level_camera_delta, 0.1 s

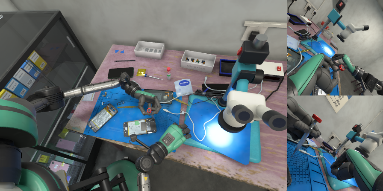R 61 646 214, 49 79 37, 56 -61 56, 0, tips 14 40 124, 21 48 125, 4 50 125, -12 51 122, -28 53 109. L -57 599 265, 10 14 -98, -99 -2 -11, 0, tips 17 -37 106, 19 -54 108, 6 -46 62, -10 -43 56, -22 -42 51. Camera 694, -13 84 52, 99 15 0

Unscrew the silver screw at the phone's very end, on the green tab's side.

R500500500500500500501t501503499i501502500m500500500r500500500l500501500 L497499500500519500501t503484491i503515490m500500500r500500500l500500500
